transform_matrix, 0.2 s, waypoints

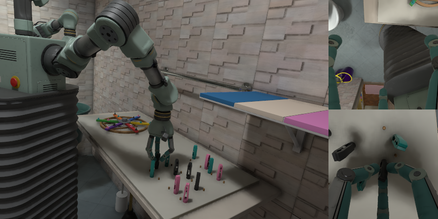R 64 -609 904, 0 0 -100, -1 100 0, 15, tips 0 -16 146, 14 7 147, -14 7 147. L 326 53 1166, 0 0 -100, 0 -100 0, 142, tips 0 82 147, 71 -41 147, -71 -41 147. Base. Camera -641 -867 1279, 91 33 -25, 36 -93 10
right matrix: -1.000 -0.011 0.004 0.064 -0.011 1.000 0.003 -0.609 -0.004 0.003 -1.000 0.904; gripper: 0.015; thumb: 0.000 -0.016 0.146; index: 0.014 0.007 0.147; middle: -0.014 0.007 0.147
left matrix: 1.000 0.000 -0.003 0.326 0.000 -1.000 0.002 0.053 -0.003 -0.002 -1.000 1.166; gripper: 0.142; thumb: 0.000 0.082 0.147; index: 0.071 -0.041 0.147; middle: -0.071 -0.041 0.147
base: 0.000 0.000 0.000

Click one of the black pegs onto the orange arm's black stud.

right matrix: -1.000 -0.028 0.002 0.076 -0.028 1.000 0.005 -0.600 -0.003 0.004 -1.000 0.927; gripper: 0.012; thumb: 0.000 -0.012 0.147; index: 0.013 0.008 0.147; middle: -0.013 0.007 0.147
left matrix: 1.000 0.000 -0.002 0.326 0.000 -1.000 0.001 0.053 -0.002 -0.001 -1.000 1.166
